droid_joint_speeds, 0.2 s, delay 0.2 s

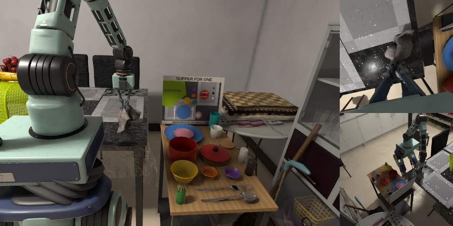R joints 1 31 -21 120 20 34 -36, 420 -136 851, -1 1 -100, 0 -100 -1, 7. Torso joints 339. Base. Camera -494 -247 1248, 91 -12 -41, -10 -99 6

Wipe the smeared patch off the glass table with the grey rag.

[0.15, 0.27, 0.18, -0.01, 0.13, -0.27, -0.12, 0.97, 0.000, 0.000, 0.000, 0.00]
